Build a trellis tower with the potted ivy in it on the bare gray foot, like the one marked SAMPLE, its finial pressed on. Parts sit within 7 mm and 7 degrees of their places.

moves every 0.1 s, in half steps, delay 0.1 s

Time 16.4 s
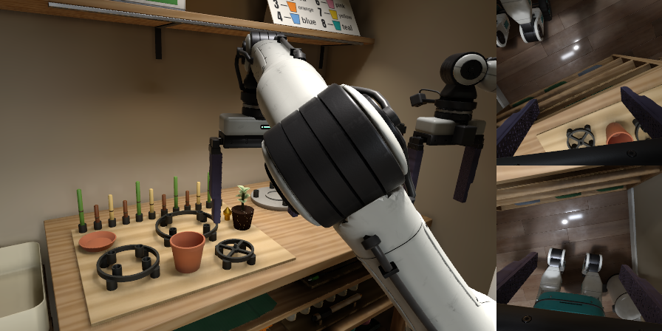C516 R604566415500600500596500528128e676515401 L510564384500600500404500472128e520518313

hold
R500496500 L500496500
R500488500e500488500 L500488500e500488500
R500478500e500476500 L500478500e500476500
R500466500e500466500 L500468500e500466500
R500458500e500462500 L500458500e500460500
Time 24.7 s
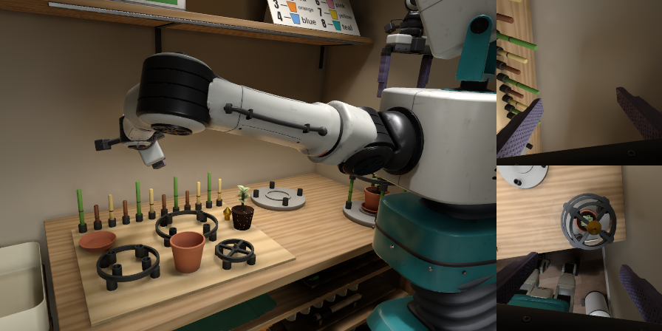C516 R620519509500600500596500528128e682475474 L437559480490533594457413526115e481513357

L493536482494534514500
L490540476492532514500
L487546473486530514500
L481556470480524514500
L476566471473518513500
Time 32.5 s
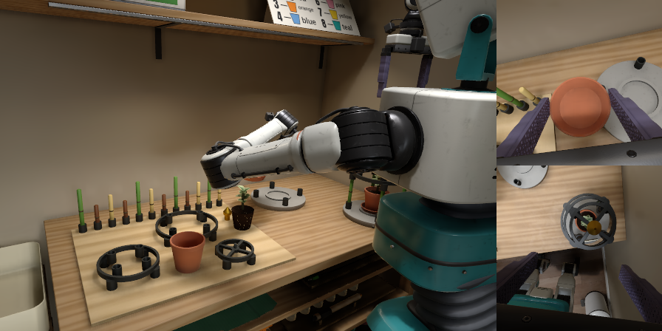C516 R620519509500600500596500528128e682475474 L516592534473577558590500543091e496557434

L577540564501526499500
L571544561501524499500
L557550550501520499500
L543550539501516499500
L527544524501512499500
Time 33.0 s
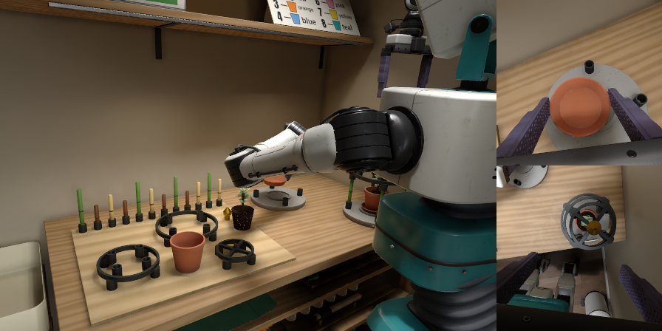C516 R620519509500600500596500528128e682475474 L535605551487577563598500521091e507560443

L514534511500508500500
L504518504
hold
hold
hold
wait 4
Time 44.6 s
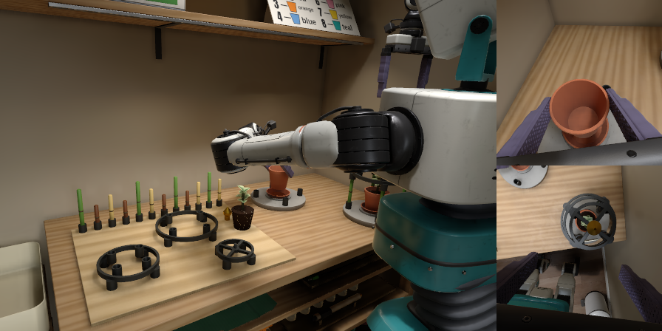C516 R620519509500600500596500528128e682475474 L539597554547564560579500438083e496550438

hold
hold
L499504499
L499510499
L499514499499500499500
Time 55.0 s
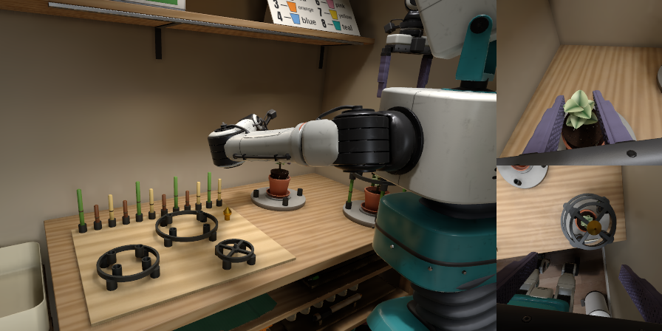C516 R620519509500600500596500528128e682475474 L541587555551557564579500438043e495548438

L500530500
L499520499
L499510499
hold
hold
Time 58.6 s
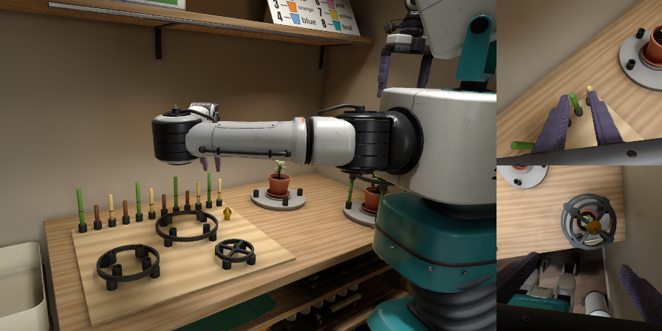C516 R620519509500600500596500528128e682475474 L475586516504576565600500495030e474534398

hold
hold
hold
L501508507
L502520516
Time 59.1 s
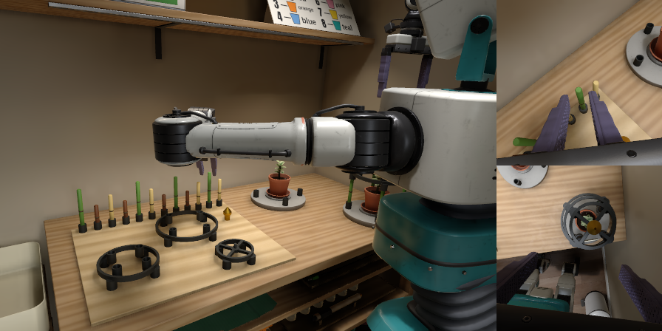C516 R620519509500600500596500528128e682475474 L474588517502576565600500496030e474535398

L502530524
L502532527
L502528524500500500500
L500520517
L500510508
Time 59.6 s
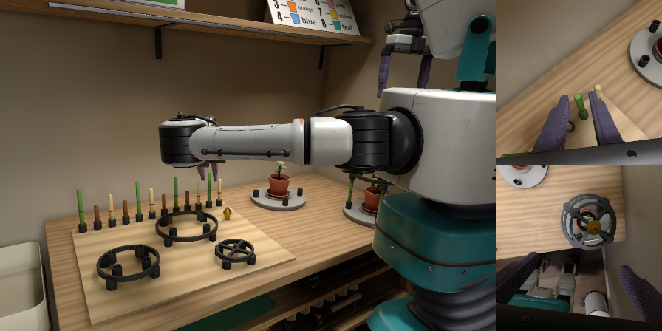C516 R620519509500600500596500528128e682475474 L475595523503577564600500496030e476538405

hold
L500500500
L501500501500500500470
hold
L500500500
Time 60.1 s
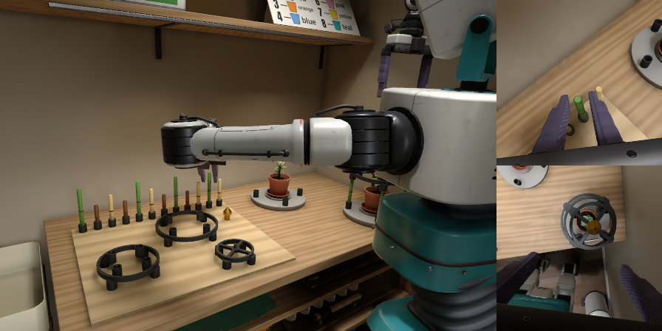C516 R620519509500600500596500528128e682475474 L474596523503577564600500496030e476538405

hold
hold
hold
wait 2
L500484500
L499466501
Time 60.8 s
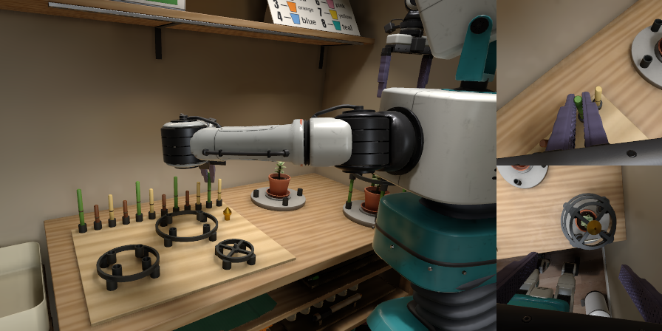C516 R620519509500600500596500528128e682475474 L474595523502577564600500496011e476537405

L499446504
L496434510500498500500e500472511
L490428535500494500500e507470535
L491430564500492500500e521480568
L508444583499490501500e532484585
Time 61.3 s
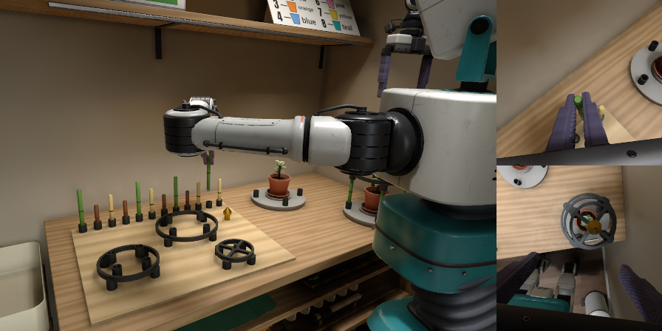C516 R620519509500600500596500528128e682475474 L473578531501576564600500499011e478532413

L531458586500488500500e536480589
L555474581501488501500
L571484573501490501500
L583492564501490501500
L587498557500492500500
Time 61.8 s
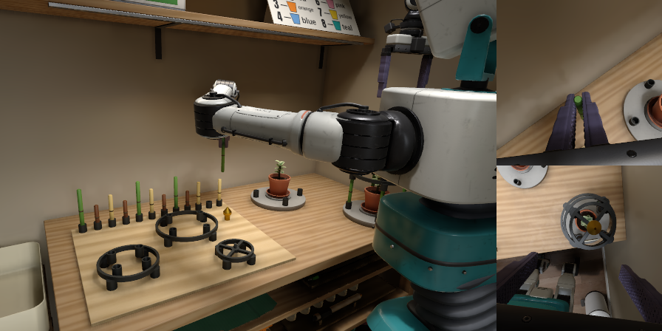C516 R620519509500600500596500528128e682475474 L488571552494577564600500509011e489528434

L591504553500492500500
L595508548500494500500
L595512546501494501500
L594516544
L594522541501496499500
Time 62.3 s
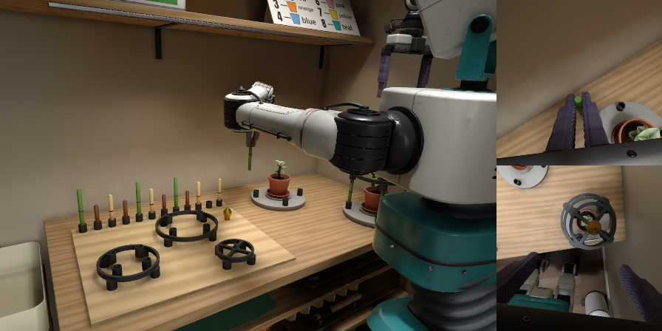C516 R620519509500600500596500528128e682475474 L516574567490577563599500515011e505527450

L590528540
L577534536
L560538528501498501500
L534538517
L517532508500500500500
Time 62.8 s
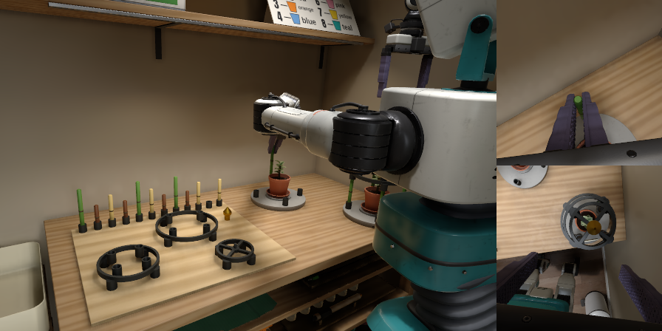C516 R620519509500600500596500528128e682475474 L532583574489576563599500517011e520531458

L506520503
hold
hold
hold
L500504500
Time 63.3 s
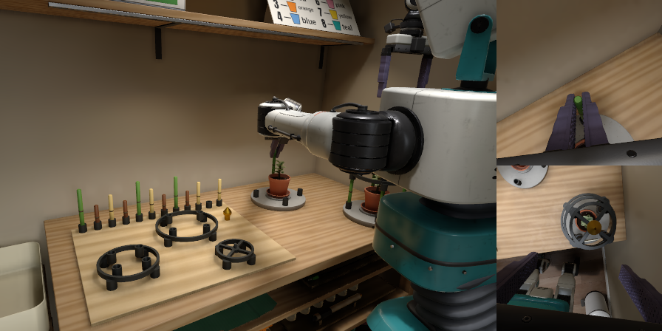C516 R620519509500600500596500528128e682475474 L533585574489577563599500517011e521532459

L499512499
L499518499
L500522500
L500526500
L500526500
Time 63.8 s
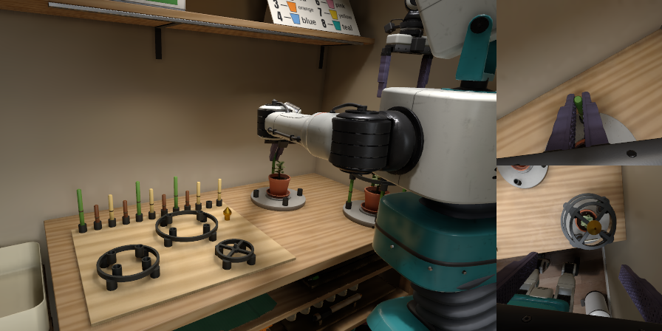C516 R620519509500600500596500528128e682475474 L533590574489577563599500517011e522535459

L500522500
L500518500
L500512500
hold
hold
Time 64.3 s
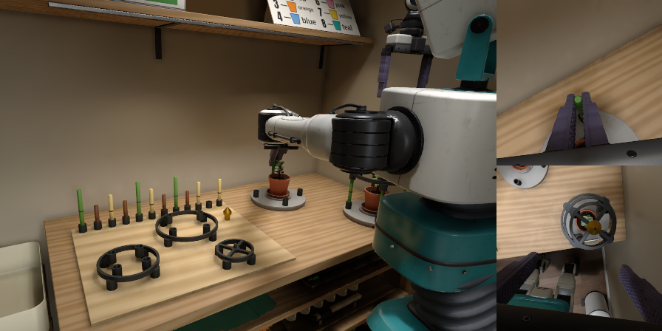C516 R620519509500600500596500528128e682475474 L533594574489577563599500517011e522537459

L500500500500500500515
hold
hold
hold
hold
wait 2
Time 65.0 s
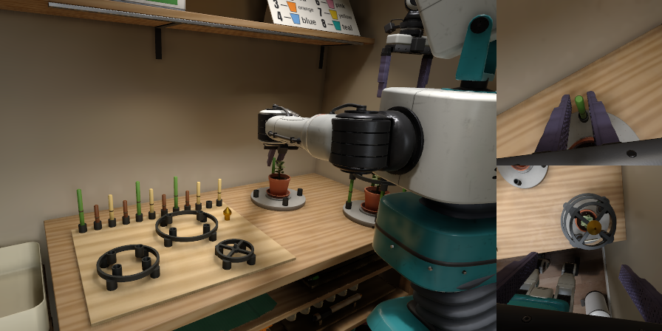C516 R620519509500600500596500528128e682475474 L532594574489577563599500517026e522537459

hold
L501488493
L503472486
L501450476
L501434467500500500504
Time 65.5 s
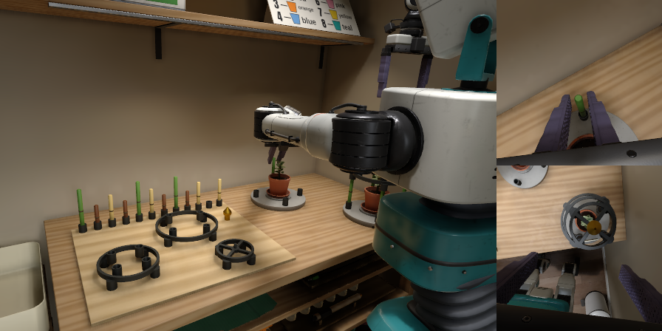C516 R620519509500600500596500528128e682475474 L533588571489577563599500517026e517533457

L484422465496500499500
L464418462493500499500e459450474
L444428454493500499500
L430446443491500497500
L424462434491500497500
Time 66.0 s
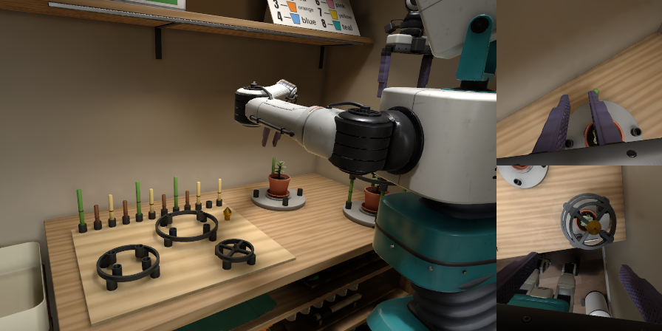C516 R620519509500600500596500528128e682475474 L522569559490579560599500517030e503523448

L420476430491500497500
L420488427492500500500
L419496426492500500500
L420502424493500499500
L421506426493500499500
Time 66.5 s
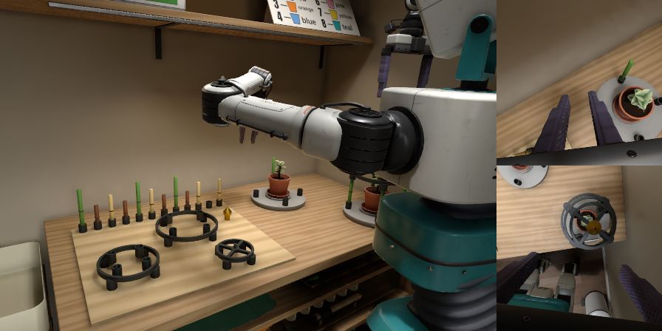C516 R620519509500600500596500528128e682475474 L500565539490583555599500517030e487522431

L421512426493500499500
L421516429
L421520429496500499500
L420522430496500499500
L420526433496500499500
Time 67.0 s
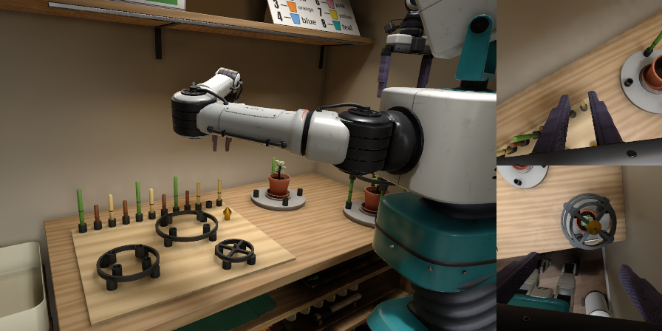C516 R620519509500600500596500528128e682475474 L479570519491585552599500517030e477526411

L420532436e482508438
L419536440497500500500e487508442
L417540444497500500500e491510452
L423546456e495512465
L432546470
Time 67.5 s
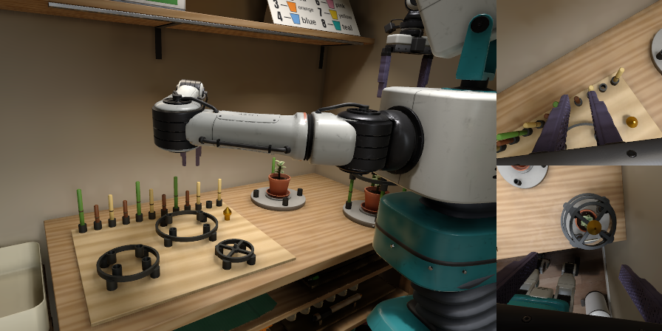C516 R620519509500600500596500528128e682475474 L457580504492586550599500517030e474528396

L452542484
L470534493
L486518497
hold
L500500500
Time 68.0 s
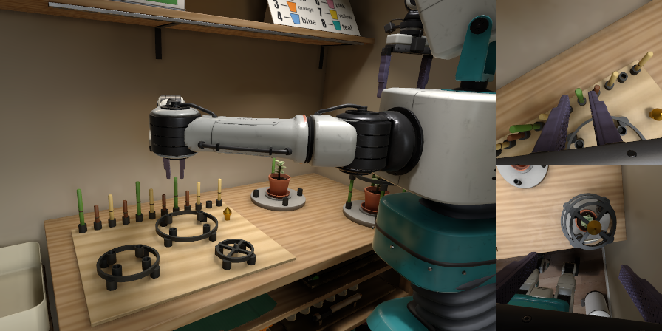C516 R620519509500600500596500528128e682475474 L449587501492586550599500517030e473530395

hold
L499502501
L499510507
L499522513
L499532518
L497536523
L496532518
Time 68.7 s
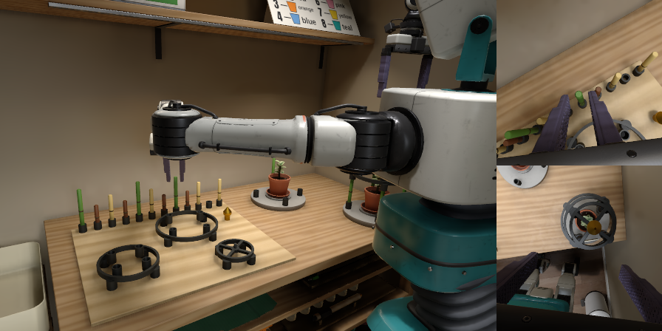C516 R620519509500600500596500528128e682475474 L449592505492586550599500517030e474532399

L499524513
L499512507
hold
hold
L500500500500500500470
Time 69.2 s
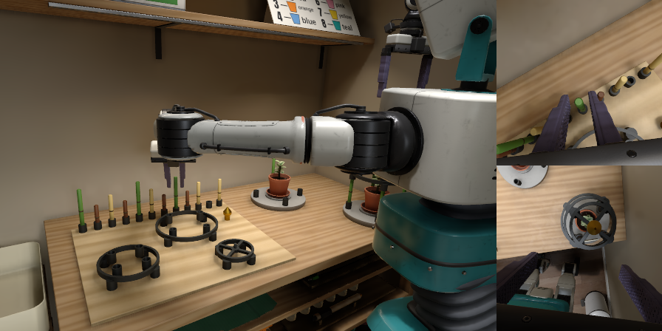C516 R620519509500600500596500528128e682475474 L448597507492586550599500517030e475533401

hold
hold
hold
hold
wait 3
L500484500
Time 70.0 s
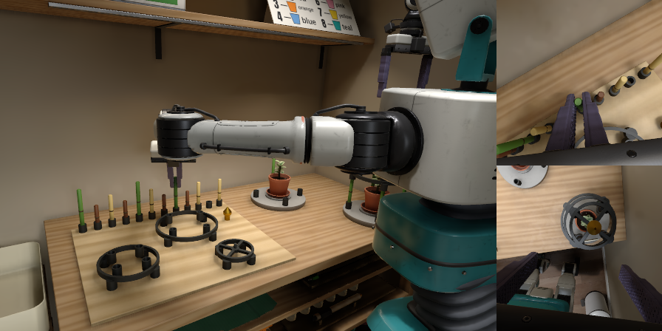C516 R620519509500600500596500528128e682475474 L448597507492586550599500517011e475533401

L501466499
L503442497
L508426491
L529418478
L553418471
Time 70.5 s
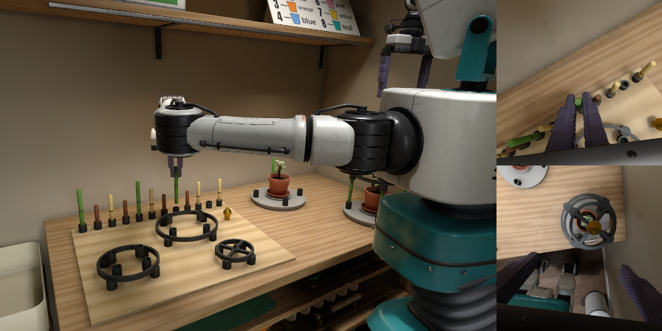C516 R620519509500600500596500528128e682475474 L451581505491586550599500517011e474529398

L575428475
L589440486
L598452498e501480504
L603460506
L608470516499500499500
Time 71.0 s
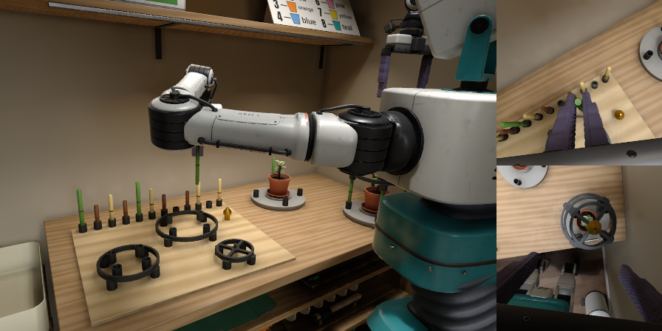C516 R620519509500600500596500528128e682475474 L473565502491586550599500517011e474524396

L606476523
L605482530
L605488536
L605494538e523478570
L602498544
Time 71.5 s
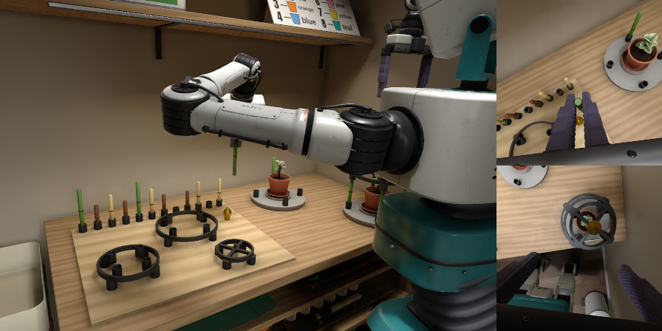C516 R620519509500600500596500528128e682475474 L502560509491587549598500517011e478520412

L599504547
L598510551
L594512556
L594516558
L590520563
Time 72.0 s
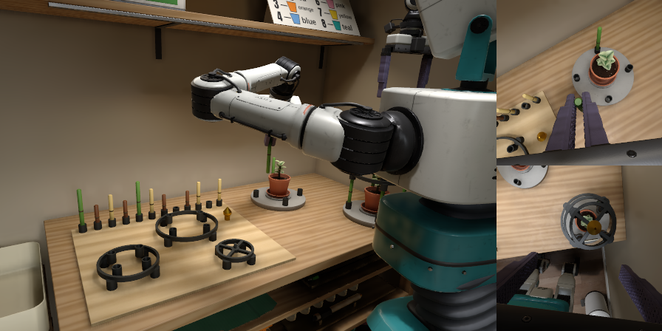C516 R620519509500600500596500528128e682475474 L528562523491587549598500517011e490518435

L586524564
L581530568e571502567
L576536571
L567542574
L557550576
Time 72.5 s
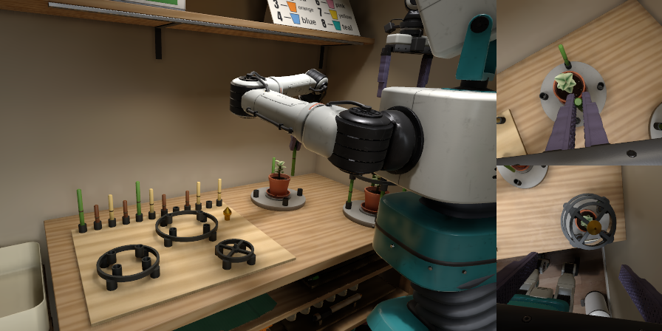C516 R620519509500600500596500528128e682475474 L551570542491587549598500517011e511520453

L539552569
L523552556
L509544537
L499536521
L496520510
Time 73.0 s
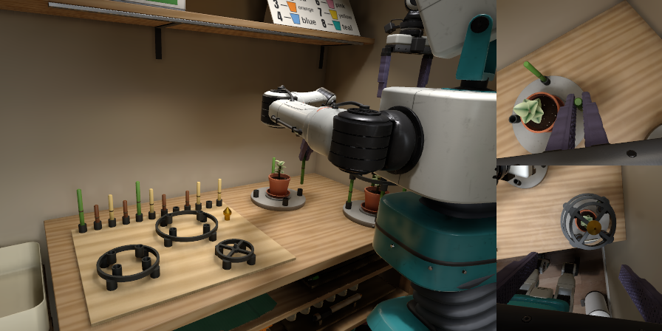C516 R620519509500600500596500528128e682475474 L559584556491587549598500517011e524527460

hold
hold
hold
L497506500
L499512499
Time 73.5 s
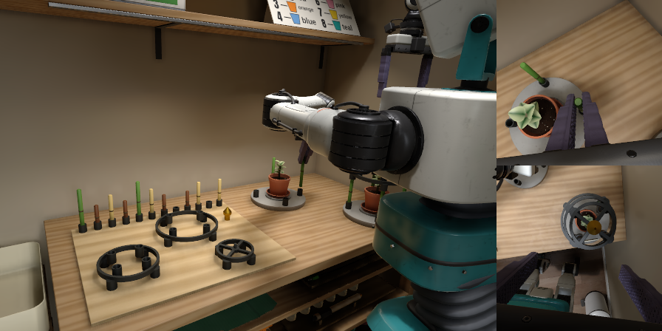C516 R620519509500600500596500528128e682475474 L559586557491586549599500517011e524528460

L499518499
L500520500
L500524500
L500526500
L500524500
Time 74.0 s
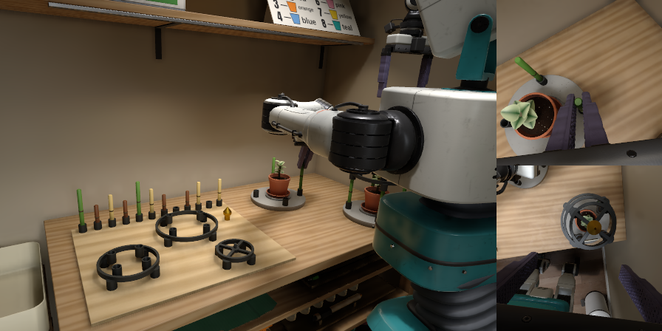C516 R620519509500600500596500528128e682475474 L559592557492586550599500517011e524531460

L500520500
hold
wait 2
L500500500500500500515
hold
hold
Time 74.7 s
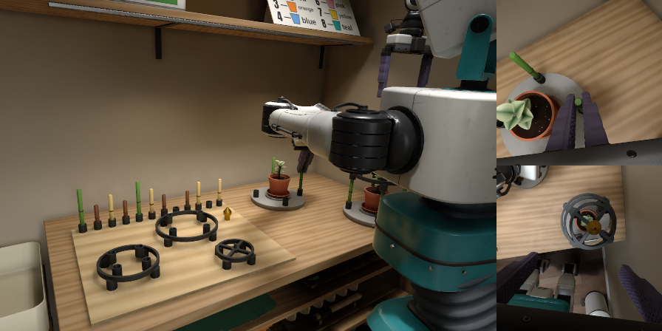C516 R620519509500600500596500528128e682475474 L559594557492586549599500517011e524532460

hold
hold
hold
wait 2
L500488494
L501470487
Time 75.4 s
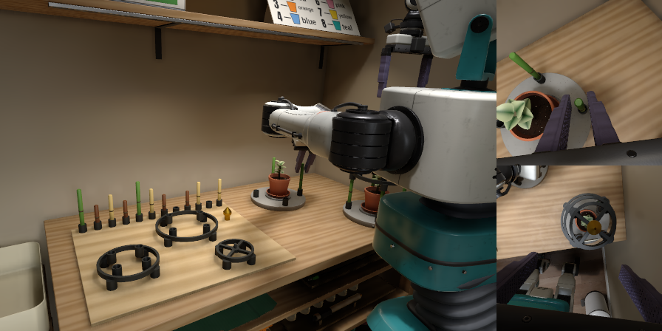C516 R620519509500600500596500528128e682475474 L559593557491587549599500517026e524531460

L503448483
L501434473500496500504
L491424460500488500500
L475424451500480500500
L448440444500476500500
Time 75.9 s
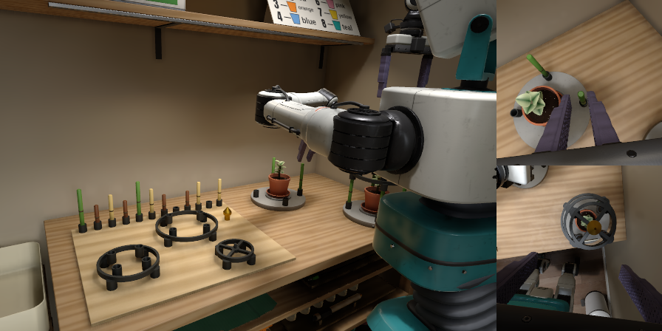C516 R620519509500600500596500528128e682475474 L558578549489586550597500523029e517522457

L424462440497474500500
L409482442497472500500
L402492446497470500500
L399500449497470500500
L399504452500472500500e447496454
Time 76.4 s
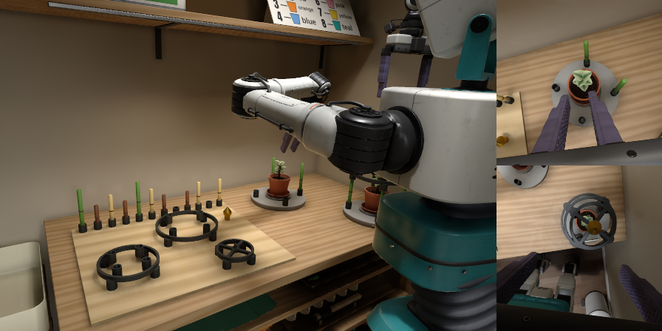C516 R620519509500600500596500528128e682475474 L536570534477586545588500547030e501519446

L398508453500474500500e449496450
L399508454497474500500
L401510456497476500500
L401512456499478501500
L399514457499480501500
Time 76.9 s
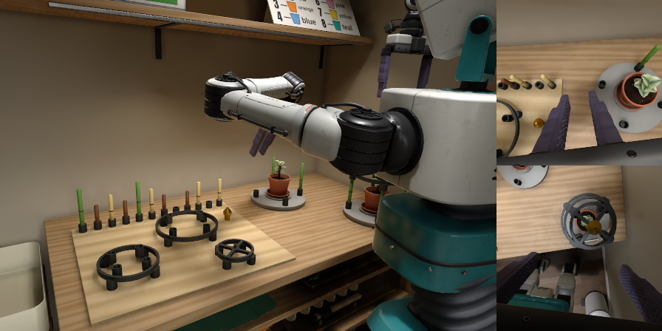C516 R620519509500600500596500528128e682475474 L508572521467586538575500566030e488520432

L401514459500482500500
L401514459500484500500
L401512459500484500500
L401512459500486500500
L401514459499488501500e478504448
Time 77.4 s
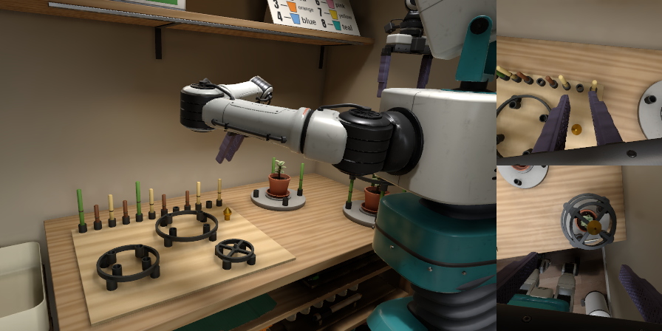C516 R620519509500600500596500528128e682475474 L478576508461587532562499578030e479524416

L402514460499490501500e481502448
L402514460500492500500
L402516460500492500500
L403514459500492500500
L403514459
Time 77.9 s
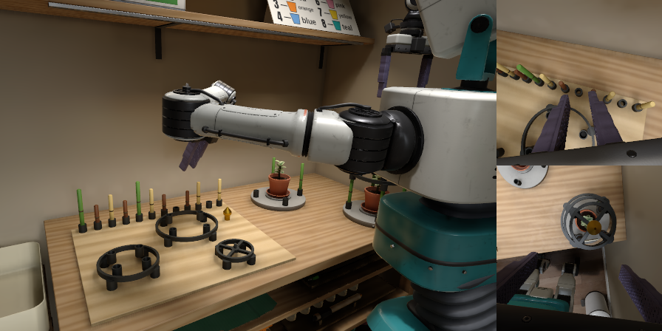C516 R620519509500600500596500528128e682475474 L451580497459587528556500583030e475526403

L405518460500496500500
L412520464
L422520468501498501500
L442520477500498503500
L462518488
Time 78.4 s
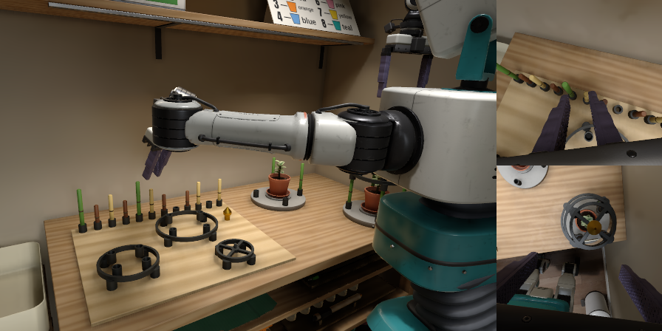C516 R620519509500600500596500528128e682475474 L430585488458587527554500584030e474528396

L482512496
hold
hold
hold
L496510504
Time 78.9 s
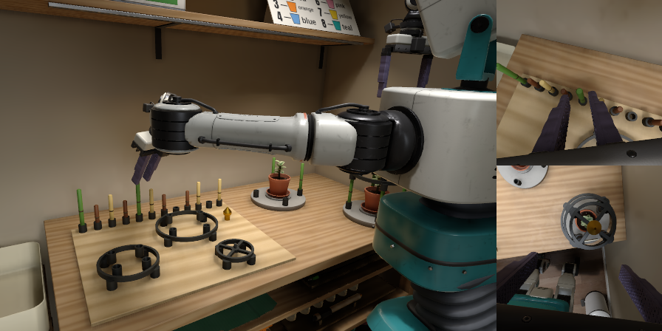C516 R620519509500600500596500528128e682475474 L426587487458587527554500584030e474529396

L490522510
L486534511
L483538511
L485532510
L490524507e502500513
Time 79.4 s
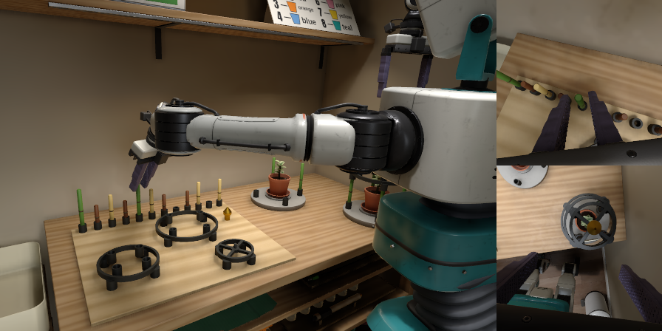C516 R620519509500600500596500528128e682475474 L423595490458587526554500584030e474531401

L494512503
L497502503
hold
L500500500500500500470
hold
hold
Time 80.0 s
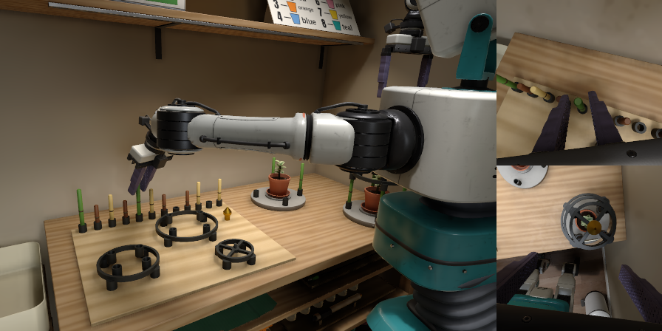C516 R620519509500600500596500528128e682475474 L422597490457587527554500584022e474530402

hold
hold
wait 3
L500484500
L501466499
L506448491
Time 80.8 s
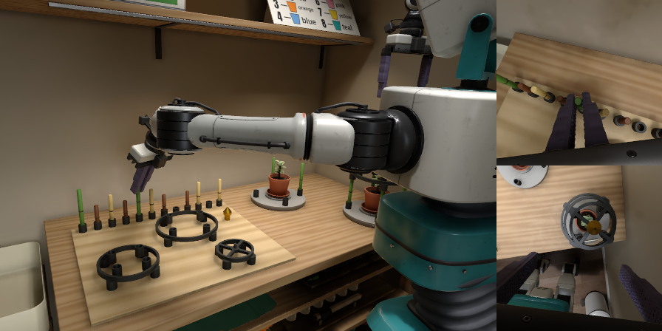C516 R620519509500600500596500528128e682475474 L422594490457586527553500585011e474530401

L517438483500502500500
L542440471500504500500
L570446465499506499500
L589456481499508499500
L598464506499510499500
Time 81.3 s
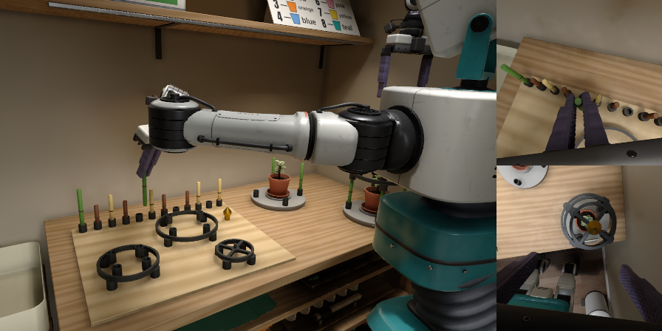C516 R620519509500600500596500528128e682475474 L433579484458586528557500582011e473526390

L599472533499510499500
L597480550500508497500
L594488558500508497500e508484555
L591492564500508500500
L587494568500508500500
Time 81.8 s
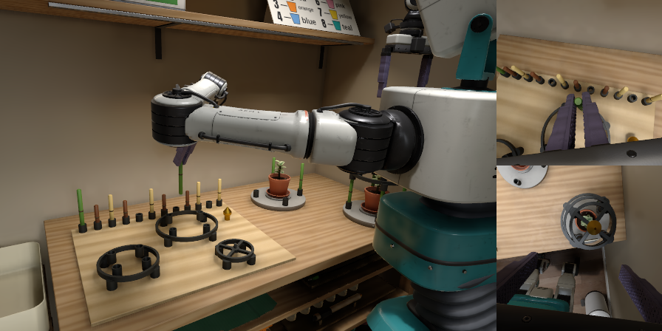C516 R620519509500600500596500528128e682475474 L459573495461587532563500577011e475523402

L584500574500506500500
L581506574500506500500
L580508576500506500500
L579508577501506499500e540490582
L579512577
